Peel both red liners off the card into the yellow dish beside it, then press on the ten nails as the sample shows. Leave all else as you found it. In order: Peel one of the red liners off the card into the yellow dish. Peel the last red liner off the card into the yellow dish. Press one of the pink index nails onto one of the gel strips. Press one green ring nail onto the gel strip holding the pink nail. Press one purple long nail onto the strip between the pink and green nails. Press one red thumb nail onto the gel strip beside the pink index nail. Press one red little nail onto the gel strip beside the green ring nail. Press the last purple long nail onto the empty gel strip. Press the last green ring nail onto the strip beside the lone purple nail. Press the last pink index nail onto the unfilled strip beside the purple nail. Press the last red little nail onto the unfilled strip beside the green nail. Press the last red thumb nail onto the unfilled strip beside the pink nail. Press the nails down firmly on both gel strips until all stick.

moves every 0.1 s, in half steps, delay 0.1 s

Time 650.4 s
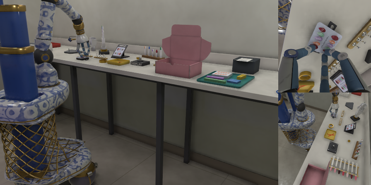C518 R399577733512598517560480577020t500463646i507504647m493504647e371483651

Rt500503500
Rt500504500
hold
hold
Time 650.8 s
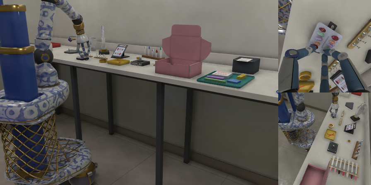C518 R399578733512598516560480577017t500467646i507504647m493504647e371483651

Rt500499500
Rt500496500
Rt500494500
Rt500492500
hold
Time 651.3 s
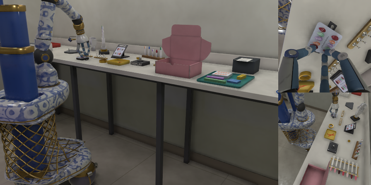C518 R399578733512598517560480577020t500463646i507504647m493504647e371483651

Rt500497501
R499498497t500502501
R497496496t500507501
Rt500510500
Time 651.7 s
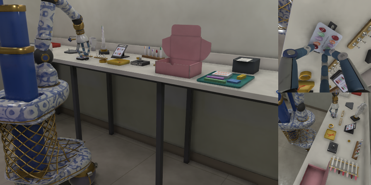C518 R399577733512598517560480577020t500463647i507504647m493504647e371483651

R500502500t500503500
Rt500499500
R500502500t500496500
Rt500494500
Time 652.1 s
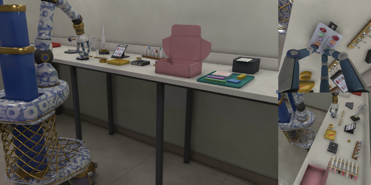C518 R399578733512598517560480577018t500466647i507504647m493504647e371483651

R500502500t500494499
Rt500494499
hold
Rt500501500
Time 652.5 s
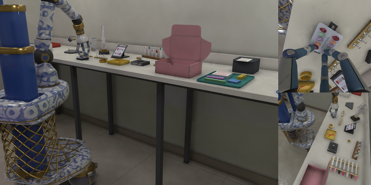C518 R399578733512598517560480577022t500460646i507504647m493504647e371483651

Rt500506500
Rt500509501
Rt500511501
Rt500510501
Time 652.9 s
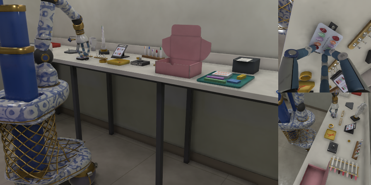C518 R399578733512598516560480577016t500468646i507504647m493504647e371483651

Rt500505501
Rt500496500
Rt500488500
Rt500490498
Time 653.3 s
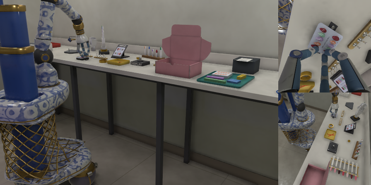C518 R399578733512598517560480577015t500470646i507504647m493504647e371483651

Rt500490498
R500498500t500490498
R500494500t500497500
R500494500t500502502
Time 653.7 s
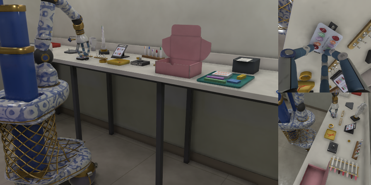C518 R399577733512598517560480577023t500458644i507504647m493504647e371483651

R500494500t500505502
Rt500504501
hold
hold
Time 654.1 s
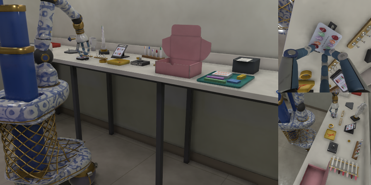C518 R399577733512598517560480577019t500464646i507504647m493504647e370483651

Rt500501500
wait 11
R500502500
R500504500
R500504500
R500504500
hold
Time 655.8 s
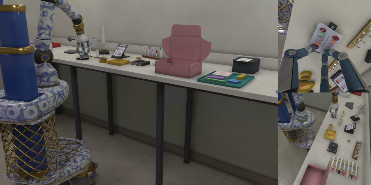C518 R399577733512598517560480577019t500464646i507504647m493504647e371483651

R502502501
hold
Rt500501500
R500502500t500502501
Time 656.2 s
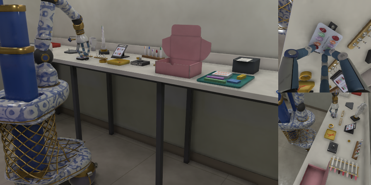C518 R399578733512598517560480577019t500464646i507504647m493504647e371483651

hold
Rt500503500
hold
Rt500501499
